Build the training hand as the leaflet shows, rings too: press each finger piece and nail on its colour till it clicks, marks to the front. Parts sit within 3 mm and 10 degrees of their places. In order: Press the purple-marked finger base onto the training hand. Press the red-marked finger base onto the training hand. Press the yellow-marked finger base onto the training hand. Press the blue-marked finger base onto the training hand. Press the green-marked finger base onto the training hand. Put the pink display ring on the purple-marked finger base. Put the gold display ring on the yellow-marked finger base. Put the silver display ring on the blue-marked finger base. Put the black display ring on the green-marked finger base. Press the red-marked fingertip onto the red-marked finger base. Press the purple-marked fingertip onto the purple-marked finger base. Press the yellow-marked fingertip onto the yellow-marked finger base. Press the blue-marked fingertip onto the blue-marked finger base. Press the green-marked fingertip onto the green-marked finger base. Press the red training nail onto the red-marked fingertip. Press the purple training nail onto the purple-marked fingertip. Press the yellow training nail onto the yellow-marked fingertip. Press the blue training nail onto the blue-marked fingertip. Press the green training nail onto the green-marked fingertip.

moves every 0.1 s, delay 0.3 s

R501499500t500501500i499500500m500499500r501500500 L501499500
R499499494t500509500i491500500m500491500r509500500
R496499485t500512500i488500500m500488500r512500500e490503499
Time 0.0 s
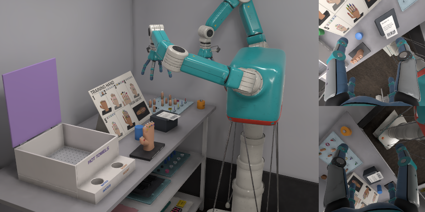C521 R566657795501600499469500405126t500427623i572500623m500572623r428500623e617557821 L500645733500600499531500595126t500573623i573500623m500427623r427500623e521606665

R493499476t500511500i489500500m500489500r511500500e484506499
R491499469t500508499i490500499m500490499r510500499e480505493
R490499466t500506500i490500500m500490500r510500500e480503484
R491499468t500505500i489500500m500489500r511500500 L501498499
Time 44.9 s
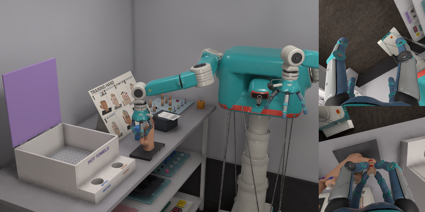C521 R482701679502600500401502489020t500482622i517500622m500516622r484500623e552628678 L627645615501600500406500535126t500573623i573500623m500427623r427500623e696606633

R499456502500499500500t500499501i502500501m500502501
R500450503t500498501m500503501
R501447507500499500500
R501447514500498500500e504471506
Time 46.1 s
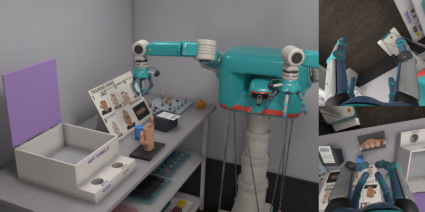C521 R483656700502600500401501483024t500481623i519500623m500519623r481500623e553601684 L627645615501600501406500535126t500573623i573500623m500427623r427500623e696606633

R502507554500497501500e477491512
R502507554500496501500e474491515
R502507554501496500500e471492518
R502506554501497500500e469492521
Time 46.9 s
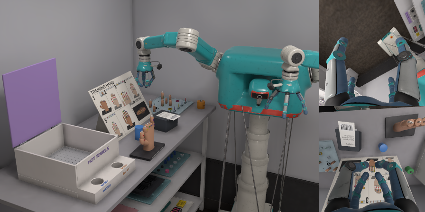C521 R485662744501600500404501474024t500481623i519500623m500519623r481500623e533592696 L627645615501600501406500535126t500573623i573500623m500427623r427500623e696606633

R502507554500497501500
R502507554500496501500
R503507553500496501500
R504508553500497500500
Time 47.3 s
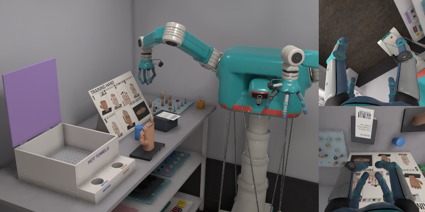C521 R486665771501600500405501468024t500481623i519500623m500519623r481500623e518589710 L627645615501600500406500535126t500573623i573500623m500427623r427500623e696606633

R505511552501497500500
R506514552501497501500
R509518550500497501500e486507550
R512522547500497501500
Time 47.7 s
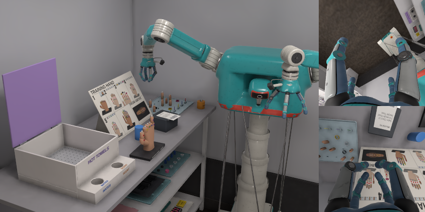C521 R488669794501600499407500463024t500481623i519500623m500519623r481500623e506589730 L627645615501600501406500535126t500573623i573500623m500427623r427500623e696606633

R516528541501497501500
R518534535501498500500
R517540529500498500500
R512542523500498501500
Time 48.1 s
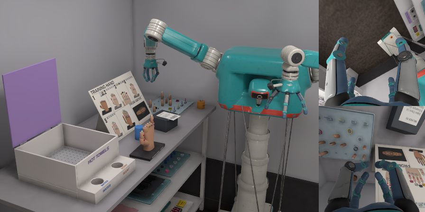C521 R491677816500600499409500458024t500481623i519500623m500519623r481500623e499593751 L627645615501600501406500535126t500573623i573500623m500427623r427500623e696606633

R494537513501498501500
R477530503501498500500
R472522497
R475516496500499500500
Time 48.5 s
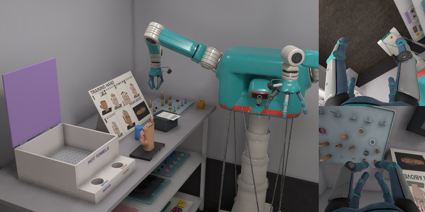C521 R498694829500600499411499455024t500481623i519500623m500519623r481500623e497600769 L627645615501600500406500535126t500573623i573500623m500427623r427500623e696606633

R485512497
R494510499
R498506499
R500501500
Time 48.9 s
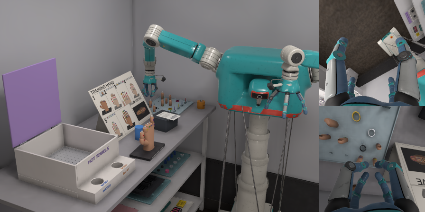C521 R488706829500600500412500453024t500481623i519500623m500519623r481500623e496604775 L627645615501600501406500535126t500573623i573500623m500427623r427500623e696606633

hold
hold
hold
R496506499500499500500t500498500i502500500m500502500r498500500
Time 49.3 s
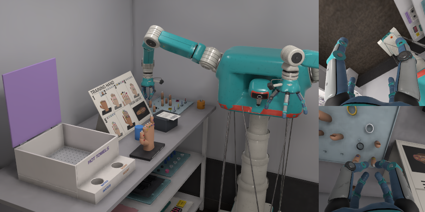C521 R486709829500600500412500453024t500481623i519500623m500519623r481500623e496605777 L627645615501600500406500535126t500573623i573500623m500427623r427500623e696606633

R492515498500498500500
R493521499
R496522500500499500500
R499518500
R500513500
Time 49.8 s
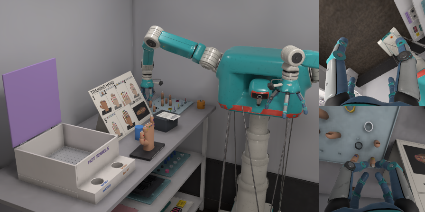C521 R485712828500600500413500451026t500480623i520500623m500520623r480500623e497607778 L627645615501600500406500535126t500573623i573500623m500427623r427500623e696606633

R500506500
hold
hold
hold
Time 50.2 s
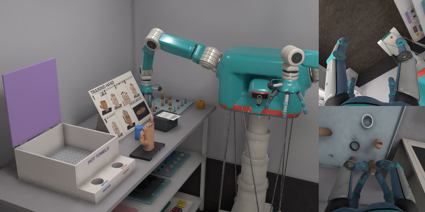C521 R484720828500600500413500450028t500479623i520500623m500521623r479500623e497611784 L627645615501600500406500535126t500573623i573500623m500427623r427500623e696606633

hold
Rt500505500i495500500m500496500r504500500
hold
Ri495500500
Rt500505500i495500500m500496500r504500500
Rt500505500i495500500m500496500r504500500
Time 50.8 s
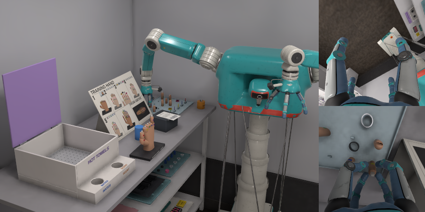C521 R484721828500600500413500450025t500481623i519500623m500520623r481500623e497611784 L627645615501600500406500535126t500573623i573500623m500427623r427500623e696606633

Ri495500500m500496500r504500500
Rt500501500i494500500m500498500r504500500
Rt500503498i495500497m500495498r504500498
Rt500510495i486500492m500486493r513500493
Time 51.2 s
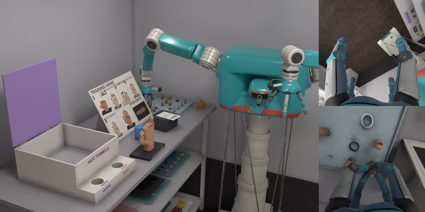C521 R484721828500600500413500450015t500487623i514500624m500516623r485500623e497611784 L627645615501600500406500535126t500573623i573500623m500427623r427500623e696606633

Rt500516491i478500485m500478487r521500487
R500496501t500517490i476500484m500477485r523500485
R500489500t500516490
R500480500r522500486
R501472500m500478486
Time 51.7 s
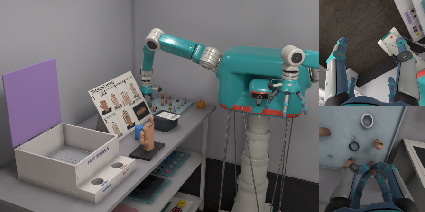C521 R484721828500600500413500450012t500488623i512500623m500514623r486500623e497611784 L627645615501600500406500535126t500573623i573500623m500427623r427500623e696606633

R504465499
R511461497
R521464491
R532473483
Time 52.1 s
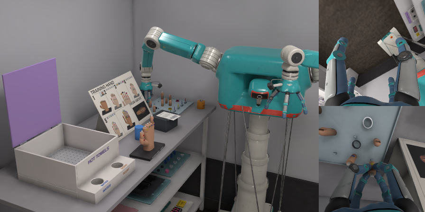C521 R484715828500600500413500450011t500489622i512500623m500514622r487500622e497607779 L627645615501600500406500535126t500573623i573500623m500427623r427500623e696606633

R531481471
R520483460
R510484452
R503486449
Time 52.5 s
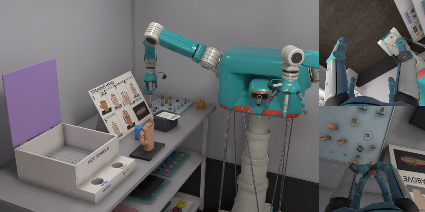C521 R492699823500600500413500451011t500489622i512500623m500514622r487500622e497599767 L627645615501600500406500535126t500573623i573500623m500427623r427500623e696606633

R499488449
R497488450500500499500
R496488450
R495488449e524486458
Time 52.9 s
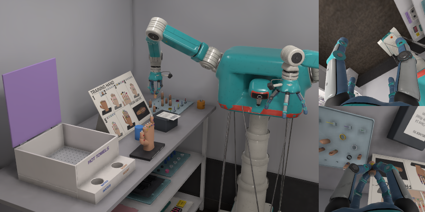C521 R498692803499600500413499451011t500489622i512500623m500514622r487500622e501590749 L627645615501600500406500535126t500573623i573500623m500427623r427500623e696606633

R495488449
R495488449
R495488450
R495488450
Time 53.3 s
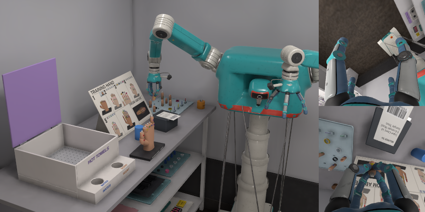C521 R496688781500600501413500451011t500489622i512500623m500514622r487500622e510583730 L627645615501600500406500535126t500573623i573500623m500427623r427500623e696606633

R495488449
R496488449e534501469
R496488450e534502473
R495488450e532505476
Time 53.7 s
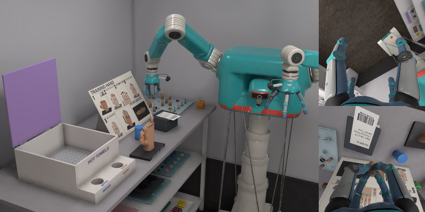C521 R494683758500600501413500451011t500489622i512500623m500514622r487500622e524582712 L627645615501600500406500535126t500573623i573500623m500427623r427500623e696606633

R495489450500500499500e530508479
R495488450e527508482
R495488450e525509484
R495488450e521509487
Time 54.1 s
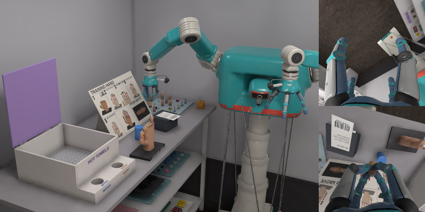C521 R491678736500600501413500451011t500489622i512500623m500514622r487500622e539583699 L627645615501600500406500535126t500573623i573500623m500427623r427500623e696606633

R495488450e518510489
R495488450e514510490
R495492452e511519487
R495500456e508527484
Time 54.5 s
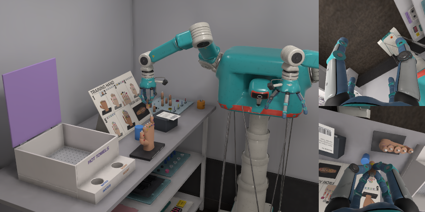C521 R489674713500600501413501451011t500489622i512500623m500514622r487500622e551587692 L627645615501600500406500535126t500573623i573500623m500427623r427500623e696606633

R497510467e504533484
R499520482e500528488
R500522494e497522492
R500517500e498515495
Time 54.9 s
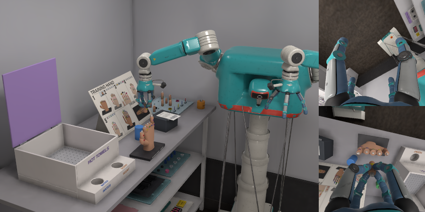C521 R487671692500600501413500451011t500489622i512500623m500514622r487500622e556596686 L627645615501600500406500535126t500573623i573500623m500427623r427500623e696606633

R500510501e498510497
Re498504499
hold
hold
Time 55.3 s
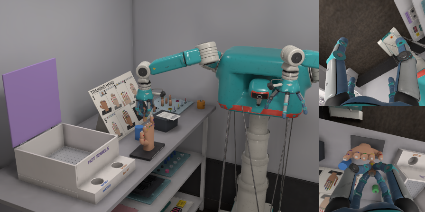C521 R486680687500600501413500451011t500489622i512500623m500514622r487500622e556606682 L627645615501600500406500535126t500573623i573500623m500427623r427500623e696606633

hold
hold
R501500501500499500500
R501502502500497500500
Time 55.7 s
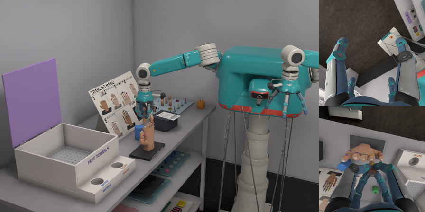C521 R486681687500600501413500451011t500489622i512500623m500514622r487500622e556606681 L627645615501600500406500535126t500573623i573500623m500427623r427500623e696606633

R501503502500496500500
R502504502500496501500
R502504501500497501500
R501504501500498500500
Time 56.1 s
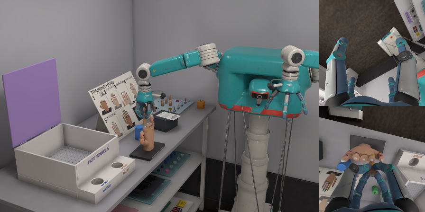C521 R486682687500600501414500449011t500489622i512500623m500514622r487500622e556607681 L627645615501600500406500535126t500573623i573500623m500427623r427500623e696606633

R500504501
R500504501
R500504500
R501504500
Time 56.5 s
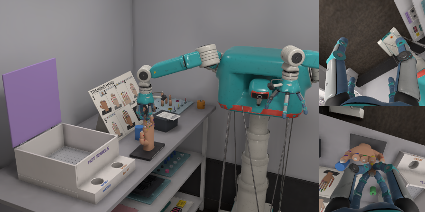C521 R487684687499600501416500445011t500489622i512500623m500514622r487500622e556608681 L627645615501600500406500535126t500573623i573500623m500427623r427500623e696606633

R501504501
R500504502e501507498
R500504501e501511497
R501503501e502511497
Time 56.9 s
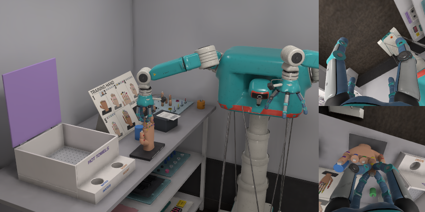C521 R487687687499600501416500445011t500489622i512500623m500514622r487500622e556609681 L627645615501600500406500535126t500573623i573500623m500427623r427500623e696606633

R501503501e501508498
R500505501e501508498
R500506501e499505499
R501507501e500505499
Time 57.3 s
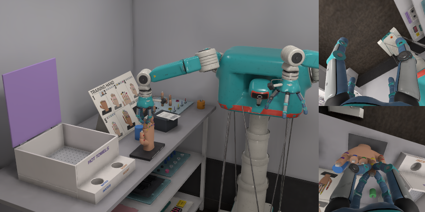C521 R487688687499600501417500445011t500489622i512500623m500514622r487500622e557612680 L627645615501600500406500535126t500573623i573500623m500427623r427500623e696606633

R501509501e499505499
R501510501
R501511502
R501512502
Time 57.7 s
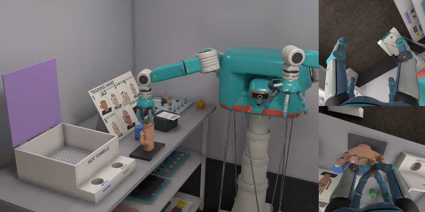C521 R487688687499600500417499445011t500489622i512500623m500514622r487500622e557614679 L628645615500600500406500535126t500573623i573500623m500427623r427500623e696606633

R499499501
R500499501
R500501501500500500500
hold
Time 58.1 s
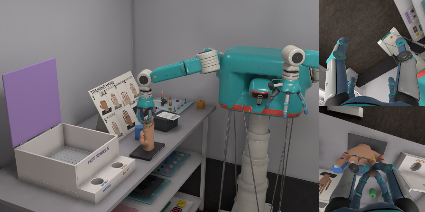C521 R487689687498600500417498445011t500489622i512500622m500514622r487500622e557614679 L628645615500600500406500535126t500573623i573500623m500427623r427500623e696606633

hold
hold
R501497502
R501494502
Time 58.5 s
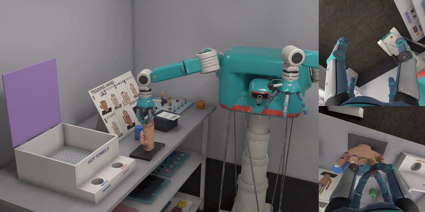C521 R487688687499600500417499445011t500489622i512500623m500514622r487500622e557614679 L627645615501600500406500535126t500573623i573500623m500427623r427500623e696606633

hold
hold
hold
R501498502
hold
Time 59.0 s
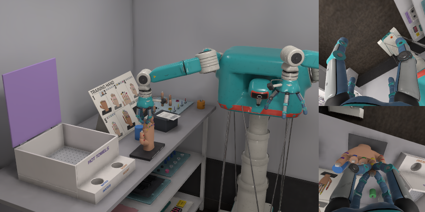C521 R487688687499600501417500445011t500489622i512500623m500514622r487500622e557613679 L627645615501600501406500535126t500573623i573500623m500427623r427500623e696606633

hold
hold
R501498501
hold
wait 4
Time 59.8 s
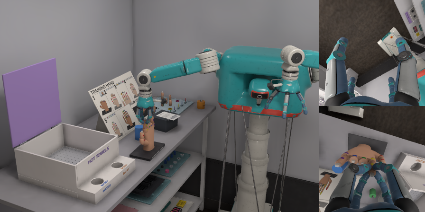C521 R487688687499600500417499445011t500489622i512500623m500514622r487500622e557614679 L627645615501600500406500535126t500573623i573500623m500427623r427500623e696606633

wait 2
Rt500512493i481500489m500482490r518500490
Rt500505498i492500497m500493497r507500497
Rt500499500i501500500m500501500r499500500
Rt500498500i502500500m500502500r498500500
Rt500497499i503500499m500503499r497500499
R500499501
Rm500501500r499500500
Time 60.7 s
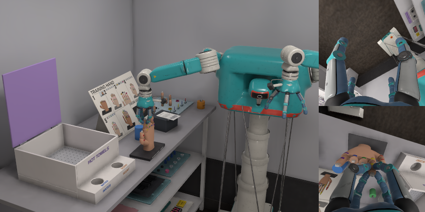C521 R487688687499600500417499445014t500488623i513500623m500516623r485500623e557613679 L627645615501600500406500535126t500573623i573500623m500427623r427500623e696606633

Rt500498500i502500500
R500498501t500498501i502500501m500499501
R500490501t500498501m500500501r500500501
R501480501t500498501r499500501
R501471502i501500500
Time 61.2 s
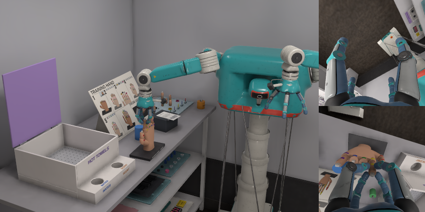C521 R487688687499600501417499445020t500485622i516500623m500518622r483500622e557614679 L627645615501600500406500535126t500573623i573500623m500427623r427500623e696606633

R500465504e503477506
R500464517500501500500e500471509
R501467532
R501477545500502500500
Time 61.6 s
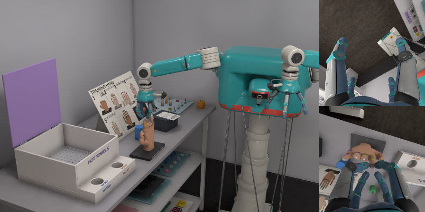C521 R487679687499600500417499445022t500483623i517500623m500518623r482500623e558610680 L627645615501600501406500535126t500573623i573500623m500427623r427500623e696606633

R501487552500502500500
R501491555500502500500e485485510
R501492556501502500500e482484512
R502492556501503500500e479484514
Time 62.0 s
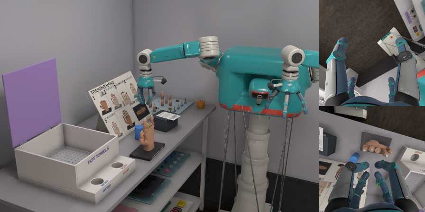C521 R487667702499600500415499447022t500483623i518500623m500518623r482500623e557599684 L627645615501600500406500535126t500573623i573500623m500427623r427500623e696606633

R502492556500503500500
R501492556500502500500
R501492555500502500500
R501492555501503500500e471486524
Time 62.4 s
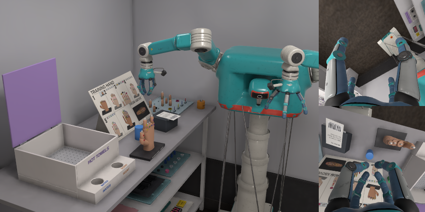C521 R488664726499600500413500450022t500483623i518500623m500518623r482500623e550592689 L627645615501600501406500535126t500573623i573500623m500427623r427500623e696606633

R501492556501503500500e470486528
R502492556500503500500e470488530
R502493556500503500500e470490532
R501493555501503500500e471492535
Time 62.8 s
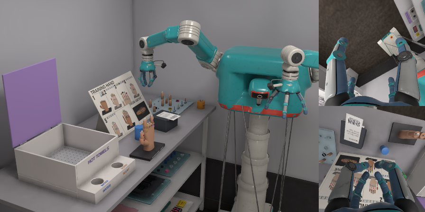C521 R488661750500600500412500453022t500483623i518500623m500518623r482500623e537585698 L627645615501600501406500535126t500573623i573500623m500427623r427500623e696606633

R501492556501503500500
R501492556500503500500
R501494556500503500500e479491546
R501498555500503500500e482493548
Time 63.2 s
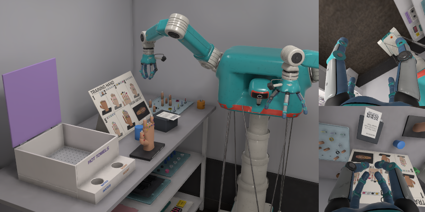C521 R489658774500600500410500457022t500483623i518500623m500518623r482500623e524580713 L627645615501600501406500535126t500573623i573500623m500427623r427500623e696606633

R502502556500503501500
R502507555501502501500
R501512553501502500500
R501519551500503500500
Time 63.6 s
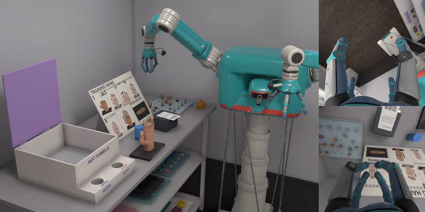C521 R489657799500600500408500461022t500483623i518500623m500518623r482500623e513577732 L627645615501600501406500535126t500573623i573500623m500427623r427500623e696606633

R501526548500503500500
R501534542500503500500
R501539536
R501545529501502501500
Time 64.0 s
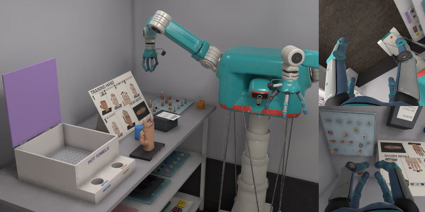C521 R490664821500600500406500465022t500483623i518500623m500518623r482500623e505583753 L627645615501600501406500535126t500573623i573500623m500427623r427500623e696606633

R500548522501503501500
R500549516
R500548511500502500500
R500542506
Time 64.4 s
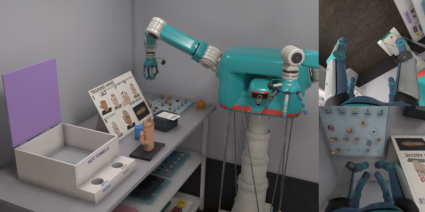C521 R490682836500600500405500468022t500483623i518500623m500518623r482500623e500594771 L627645615501600501406500535126t500573623i573500623m500427623r427500623e696606633

R500534503
R500524501
R500515500
R500507500
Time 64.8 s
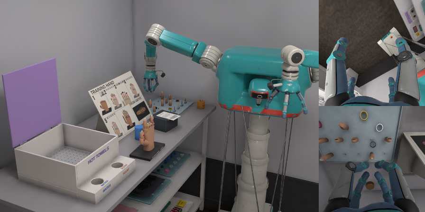C521 R490702840500600500405500470022t500483623i518500623m500518623r482500623e499604782 L627645615501600500406500535126t500573623i573500623m500427623r427500623e696606633

hold
hold
R500499501500501500500
hold
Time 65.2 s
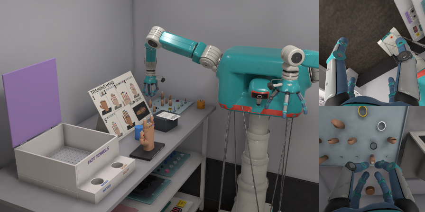C521 R490709840500600500405500470022t500483623i518500623m500518623r482500623e499608786 L627645615501600500406500535126t500573623i573500623m500427623r427500623e696606633

hold
R500507500500497500500t500497500i503500500m500503500r497500500
R500515499500495500500
R499520499
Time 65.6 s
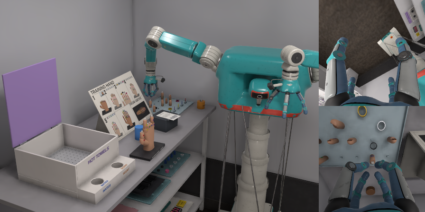C521 R490709841500600500404500471022t500483623i518500623m500518623r482500623e499608786 L627645615501600500406500535126t500573623i573500623m500427623r427500623e696606633

R500521500501498501500
R500517500
R500511500500500500500
R500505501
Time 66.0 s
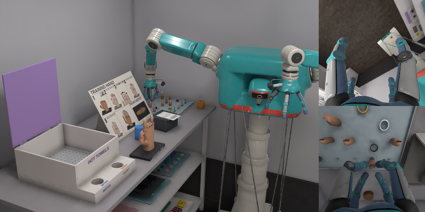C521 R490716840500600500406500466027t500480623i520500623m500520623r480500623e499611788 L627645615501600500406500535126t500573623i573500623m500427623r427500623e696606633

hold
hold
hold
hold
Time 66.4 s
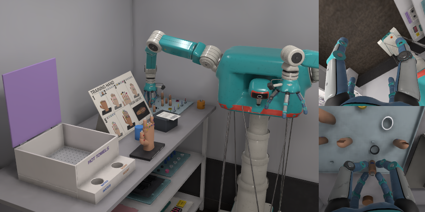C521 R490720840500600500406500466028t500480623i520500623m500521623r479500623e499615790 L627645615501600500406500535126t500573623i573500623m500427623r427500623e696606633

Rt500505500i495500500m500495500r505500500
hold
Ri495500500m500495500r505500500
Rt500505500i495500500m500494500r506500500
Rt500505500i495500500m500494500r506500500
Ri495500500m500494500r506500500
Rt500503498i495500497m500494497r505500497
